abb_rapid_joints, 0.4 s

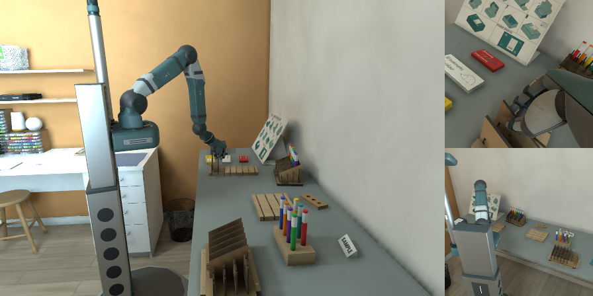R joints -18 48 130 -40 33, 496 173 89, 5 36 -93, 99 -14 0, 8, tips 15 36 125, 21 58 126, 4 59 125. Torso joints 748. Base. Camera 11 -1241 534, 33 91 -26, 94 -35 -2
MoveAbsJ [-17.8,48.0,129.8,-39.6,32.8], vmax, fine, tool0;
g_MoveTo 8.2;
Set_thumb [14.7,35.5,125.0];
Set_index [21.2,58.5,125.8];
Set_middle [4.3,59.0,125.4];
Set_torso [748.3];
Set_base [0.0,0.0,0.0];

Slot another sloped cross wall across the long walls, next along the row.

MoveAbsJ [-17.8,48.2,129.7,-39.7,32.8], vmax, fine, tool0;
g_MoveTo 0.0;
Set_thumb [14.7,38.8,124.2];
Set_index [21.3,55.5,125.2];
Set_middle [4.1,51.5,125.4];
